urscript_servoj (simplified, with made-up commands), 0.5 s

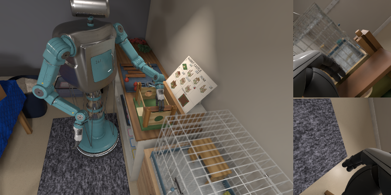R joints -22 22 -16 94 -15 -75 52, 156 -361 732, -53 -18 -83, 74 -57 -35, 96, tips 15 -12 123, 21 106 124, 4 106 125. L joints 35 19 -32 78 51 -49 -26, 569 97 975, 19 -18 -97, -68 69 -26, 55, tips 15 -12 124, 21 -82 125, 4 -82 125. Torso joints 450. Base. Camera 811 -725 1774, -30 70 -65, 85 51 15
right: servoj([-0.3756, 0.3882, -0.2851, 1.6386, -0.2631, -1.3164, 0.9162])
right: rq_move(0)
right: set_thumb([0.015, -0.012, 0.123])
right: set_index([0.021, 0.106, 0.124])
right: set_middle([0.004, 0.106, 0.125])
left: servoj([0.6182, 0.3253, -0.5661, 1.3620, 0.8943, -0.8638, -0.4483])
left: rq_move(108)
left: set_thumb([0.015, -0.012, 0.124])
left: set_index([0.021, -0.082, 0.125])
left: set_middle([0.004, -0.082, 0.125])
set_torso([0.450])
set_base([0.000, 0.000, 0.0000])

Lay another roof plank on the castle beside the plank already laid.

right: servoj([-0.3760, 0.3879, -0.2855, 1.6394, -0.2642, -1.3172, 0.9168])
left: servoj([0.6476, 0.4056, -0.5295, 1.5485, 0.8939, -1.0191, -0.3295])
left: rq_move(100)
left: set_thumb([0.015, -0.011, 0.124])
left: set_index([0.021, -0.083, 0.125])
left: set_middle([0.004, -0.084, 0.125])
set_base([0.000, 0.000, 0.0005])
